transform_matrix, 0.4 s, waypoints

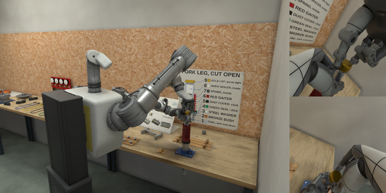R 642 -158 298, 1 1 -100, -5 -100 -1, 16, tips 15 27 134, 17 70 135, 7 49 68, -11 46 61. L 637 -171 241, -24 -88 -40, -97 26 0, 1, tips 17 -38 133, 18 -60 134, 7 -49 68, -11 -47 60. Base. Camera -460 -852 741, 69 68 -26, 70 -71 0
right matrix: 0.999 -0.054 0.007 0.642 -0.054 -0.999 0.005 -0.158 0.007 -0.005 -1.000 0.298; gripper: 0.016; thumb: 0.015 0.027 0.134; index: 0.017 0.070 0.135; middle: 0.007 0.049 0.068; ring: -0.011 0.046 0.061
left matrix: -0.100 -0.966 -0.236 0.637 -0.391 0.257 -0.884 -0.171 0.915 0.004 -0.403 0.241; gripper: 0.001; thumb: 0.017 -0.038 0.133; index: 0.018 -0.060 0.134; middle: 0.007 -0.049 0.068; ring: -0.011 -0.047 0.060
base: 0.000 0.000 0.000

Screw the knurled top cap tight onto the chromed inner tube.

right matrix: 0.723 -0.691 0.003 0.641 -0.691 -0.723 -0.005 -0.157 0.005 0.002 -1.000 0.299; gripper: 0.001; thumb: 0.019 0.051 0.127; index: 0.020 0.050 0.128; middle: 0.007 0.048 0.068; ring: -0.011 0.046 0.060
left matrix: -0.101 -0.967 -0.234 0.637 -0.392 0.254 -0.884 -0.171 0.914 0.003 -0.405 0.241; gripper: 0.000; thumb: 0.014 -0.043 0.131; index: 0.019 -0.054 0.132
